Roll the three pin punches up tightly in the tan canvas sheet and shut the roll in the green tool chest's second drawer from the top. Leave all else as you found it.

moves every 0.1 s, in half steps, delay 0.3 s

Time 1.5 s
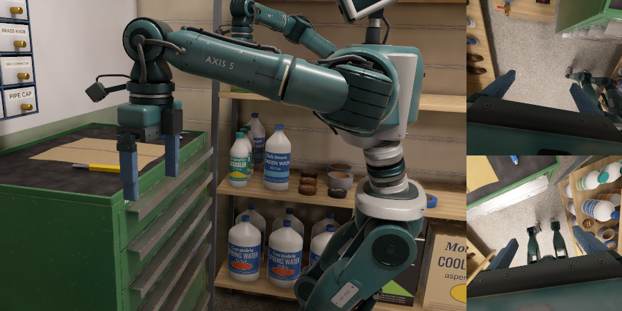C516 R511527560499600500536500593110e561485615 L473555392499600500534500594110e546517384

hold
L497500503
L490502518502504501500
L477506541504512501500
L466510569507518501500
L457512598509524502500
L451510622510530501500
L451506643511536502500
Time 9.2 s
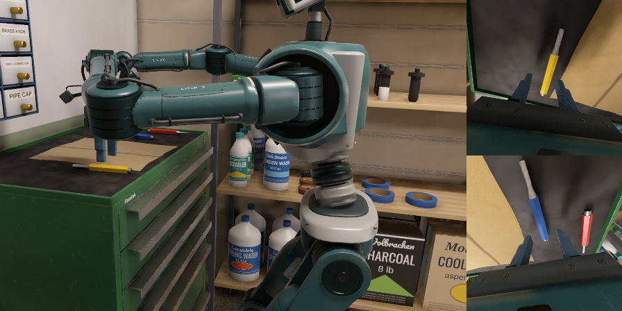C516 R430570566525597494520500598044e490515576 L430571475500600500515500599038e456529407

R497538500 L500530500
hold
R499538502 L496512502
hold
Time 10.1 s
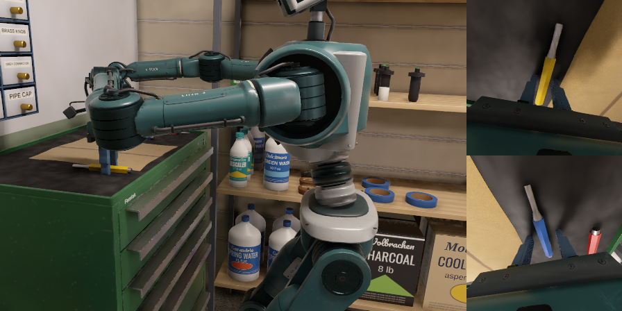C516 R427575567524597494520500598041e488518573 L430577476500600501516499599028e456532407

hold
L500498500
hold
hold
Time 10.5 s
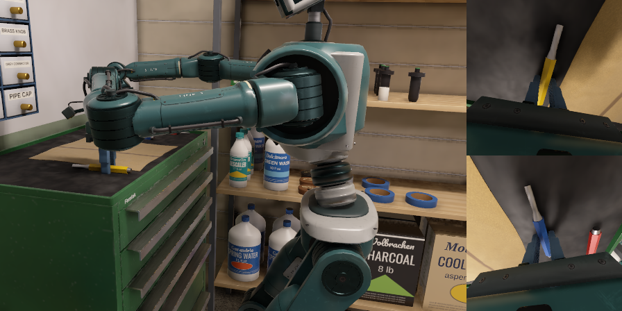C516 R427575567526597494520500598018e488518573 L430577476500600500516500599018e456532407

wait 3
R503498500 L502498501
hold
R500498500
L500498500
hold
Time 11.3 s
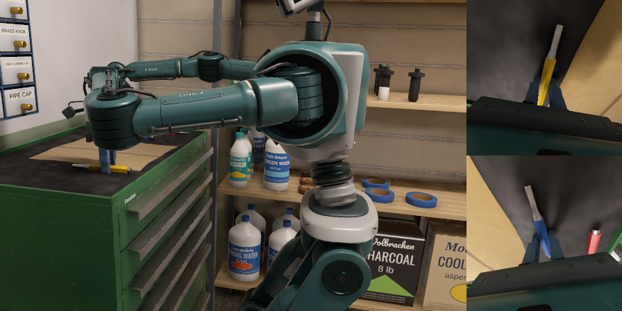C516 R427575567526597494520500598018e488518573 L430577476500600500516500599018e456532407

R500480497500502500500 L497480500500496500500
R501446493500506500500 L494450500500490500500
R501434477502520501500 L490440502500476500500
R501454456502540501500 L483454501500460500500
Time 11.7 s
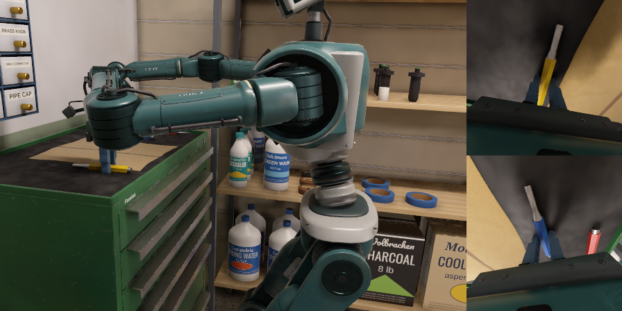C516 R427575567526596494520500598018e488517573 L430577476500600500516500599018e456532407

R502480443500552500500 L476476503500448500500e497482513
R502494438500556500500 L473488503500444500500e497484513
R502498438500556500500e508490509 L473494503499444502500
R502498438500556500500e508490509 L475498502500444503500
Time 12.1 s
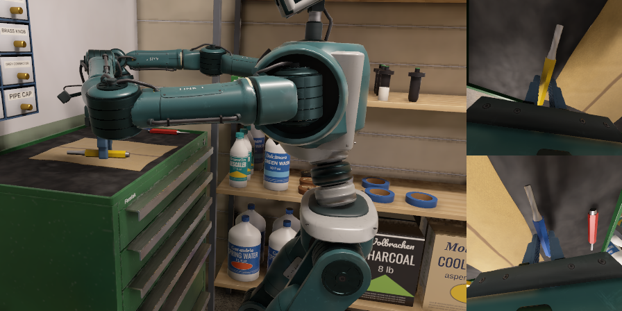C516 R428565560523597490540500592018e489512575 L427567477501600500494500600018e455527410

R502498438500558500500e509490511 L475498502500444503500
R502500438500558500500e508492509 L476500503502446501500
R500500439500556500500e508490507 L475498504500446500500
R500500439500556500500 L473498503500444500500
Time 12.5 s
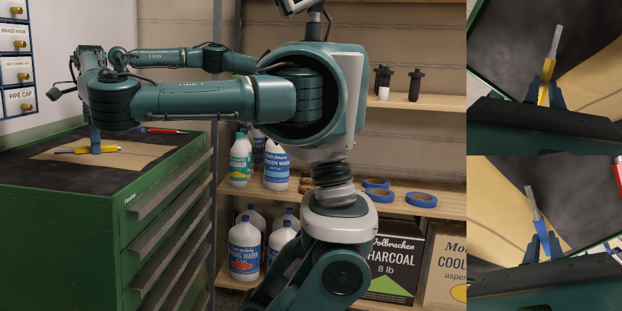C516 R428564547517597481573500568018e491511577 L421566477500600500454500589018e455525412

R500500439500556500500 L475498502499444502500
R502500440499558502500 L475498502500444503500
R501500442499558502500 L475498502502444501500
R501500442500556500500 L475498504500444500500
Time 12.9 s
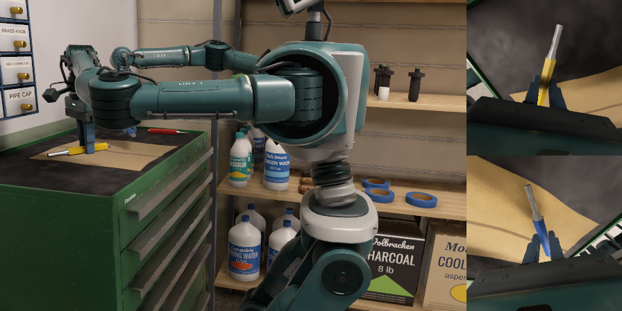C516 R429565534509597476594500533018e492509578 L416566478501600500422500563018e454525416

R499512446500550500500 L482500503500458500500
R500532460500538500500 L490498502502480501500
R501542477500524500500
R501540490 L500498500499500502500
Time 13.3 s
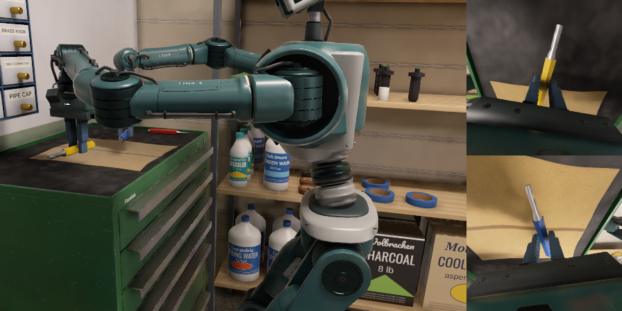C516 R429565521498597474600500492018e492506576 L411566478501600500404501527018e454525419

R501528498e497506497 L501500498
R500512500
hold
hold
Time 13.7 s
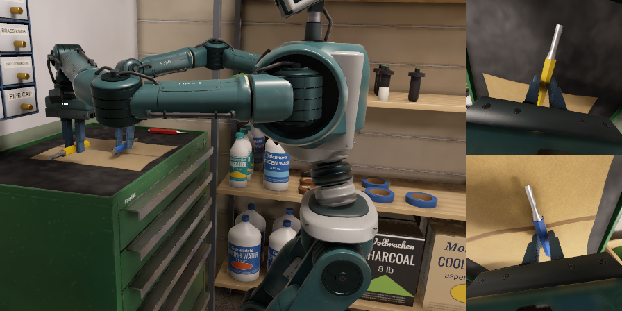C516 R429574517494597475597500478018e490509575 L410566478500600500403500523018e454525419

hold
R502500501500500500528
L500498500
hold
R500500500
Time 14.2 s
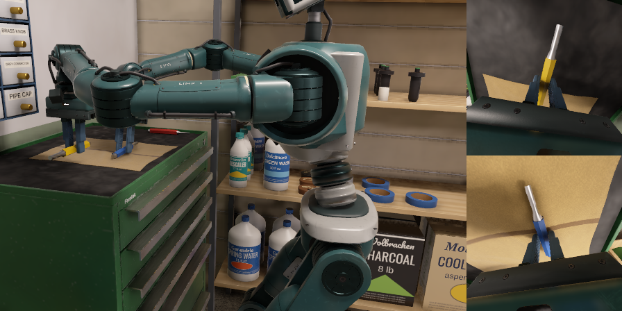C516 R429575517494597475598500478018e490509575 L410566478500600500403500523018e454525419

hold
hold
R502480504500502500500
R501446511501506498500
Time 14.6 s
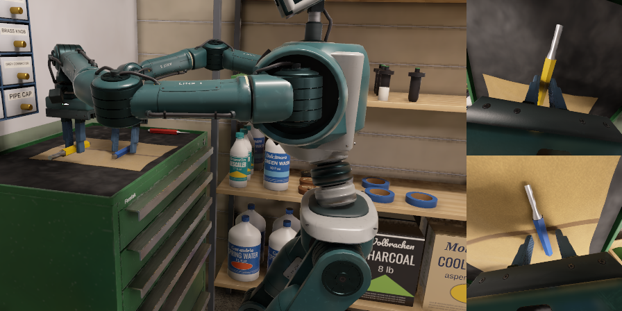C516 R429575517494597475597500478046e490509575 L410566478500600500403500523018e454525419

R505434534505520494500
R513456567509538487500
R517480590510550482500 L507500528
R519492597512556481500 L519500575
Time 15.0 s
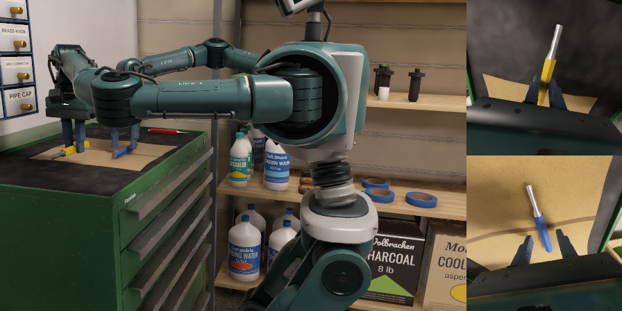C516 R429567519494597476597499474046e492504577 L410566478500600500403500523018e454525419

R519494597513556482500e526480522 L528502613e508488597
R522496596514554481500 L532502624500500500500e514484611
R520494595514554481500 L532502624
R522496594514556481500 L530502623
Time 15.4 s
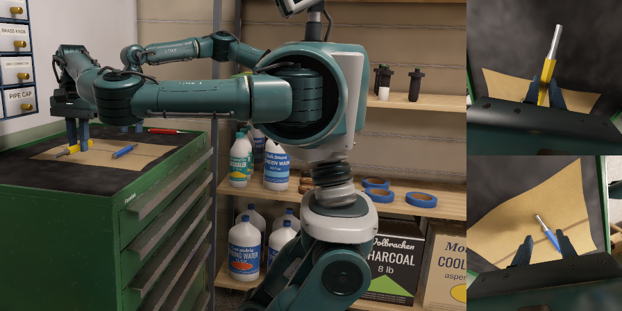C516 R432563537499599485580491441046e498500583 L412566488500600500403500523018e454524431

R522496594514556481500 L527512606
R522496594513554482500 L519530575
R520494592515554483500 L510542540
R520494592516554482500e505496504 L502544515
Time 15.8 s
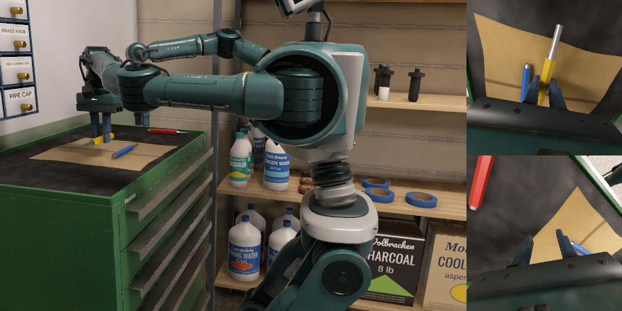C516 R437562557508599493549490413046e502499586 L418567514501600500403501523018e462522456

R521502588513552482500e497500500 L500532503
R519516581512548484500
R514520560509536487500
R506512529505518494500
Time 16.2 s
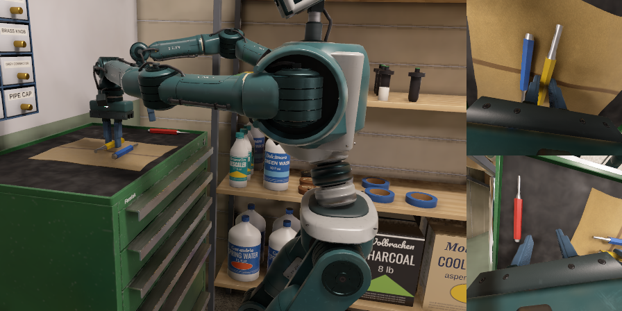C516 R441561577519598497510495401046e503499588 L420576522500600500403500523018e465525462

hold
hold
hold
R516516500500502500497 L500500500500500500540
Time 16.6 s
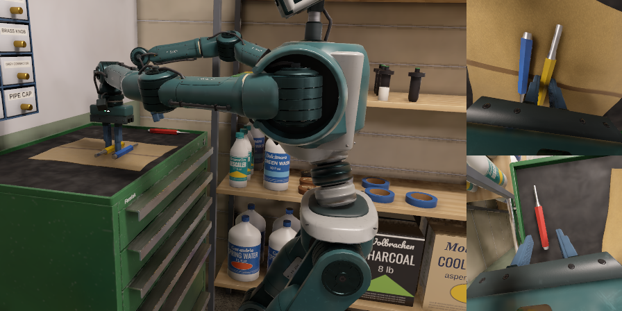C516 R443564587526597496488500401046e503501588 L420577522500600500403500523018e465525462

R530530500500506500500e526512528 L500498500500500500540
R526536501500506500500e522522527 L500480500500500500540
R511534499e507522514 L503464500500500500540
R504534498 L507466495500500500540
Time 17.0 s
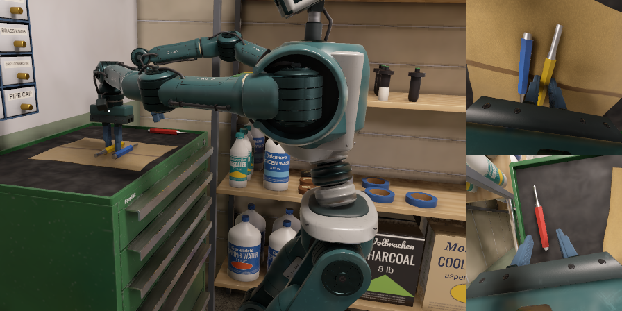C516 R445566587526597496487500401043e505502591 L420576522500600500403500523025e465525462

R501530498 L512480492500500500533
R500518500 L516494490
L519504490
L515510492
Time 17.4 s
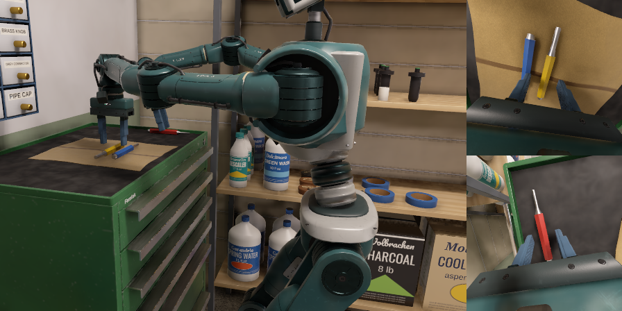C516 R447573587526597496485500401043e506506593 L421570521500600500403500523061e463523460

R500500500 L508516494
L505520497
L501522498
L500518500
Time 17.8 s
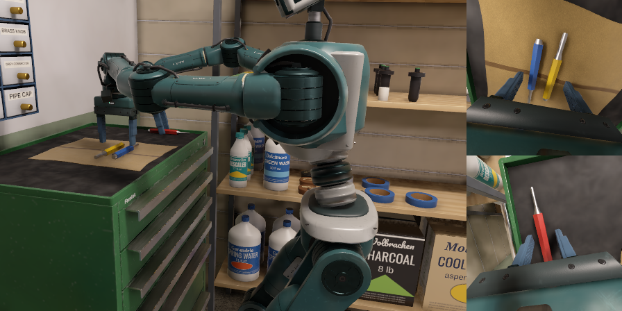C516 R447575587526597496485500401043e506506592 L424571520500600500403500523081e461526455

L500514500
L502508501
hold
hold
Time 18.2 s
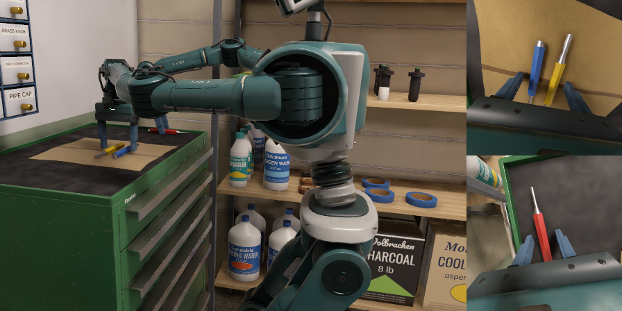C516 R447575587526597496485500401043e506506592 L425575519500600500403500523081e461528455

L500500500
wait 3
L500502500
R500502500
hold
hold
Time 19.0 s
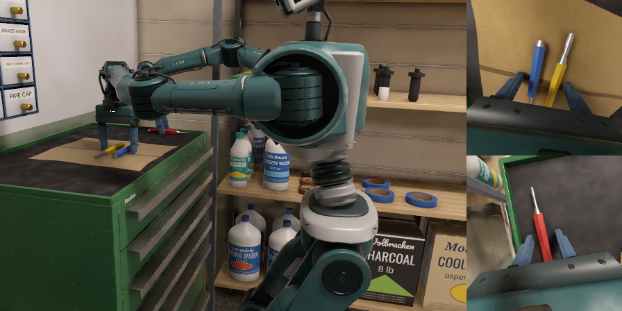C516 R447575587526597496485500401043e506506593 L425576520500600500403500523081e461528455

hold
R500500500500500500460 L500498500500500500460
R500500500500500500460 L498500499500500500460
R500500500500500500462 L500500500500500500461
L500500500
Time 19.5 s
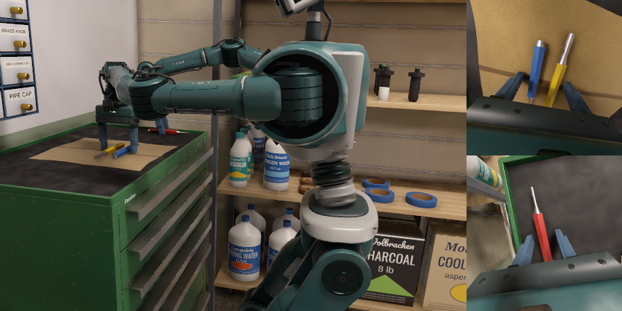C516 R447575587526597496485500401043e506506593 L425576520500600500403500523080e461528455

hold
hold
hold
hold
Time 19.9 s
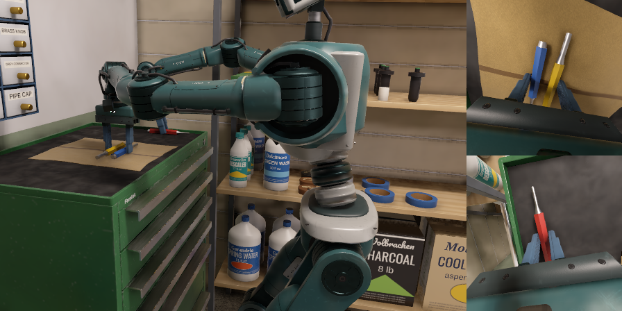C516 R447575587526597496485500401019e506506593 L425576520500600500403500523044e461528455

hold
hold
L500500500500500500509
hold
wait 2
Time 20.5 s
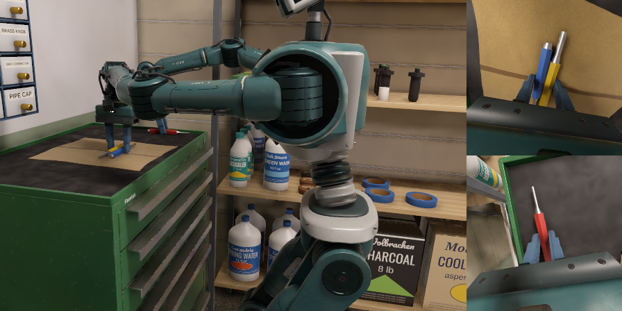C516 R447575587526597496485500401018e506506593 L425576520500600500403500523038e461528455

R498480499 L500480497499502502500e498482493
R498444496500498500500 L504444493497508503500
R496428478500486500500 L512432481496522507500
R492444445500466500500 L522454466492540515500
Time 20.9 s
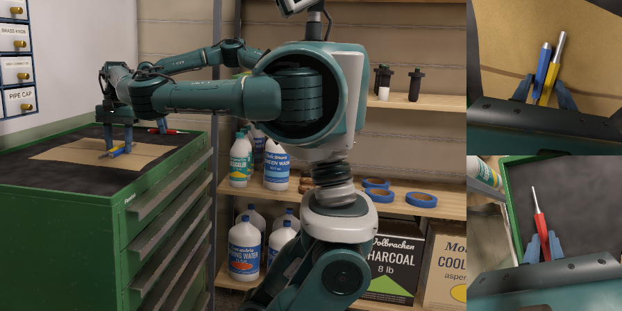C516 R447575587526597496485500401018e506506592 L425576520500600500403500523047e461527454

R487472422500450500500 L524480455488552519500
R484490412500442500500 L527494452486556519500
R483498410498442499500 L530498454486558519500
R483502410498442499500 L531500456487558518500e486492440
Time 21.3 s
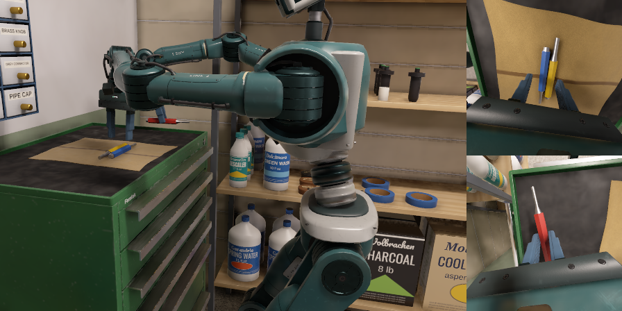C516 R446563580526597500501500400018e504500589 L428565515492600496410494543047e457523446

R484502409498442499500 L528500456488556519500e488490441
R484500409499442502500 L528500456488556519500e491490444
R483500410499442502500 L530498457487556521500e494490444
R483502410499442502500 L530498457486558519500e497486446
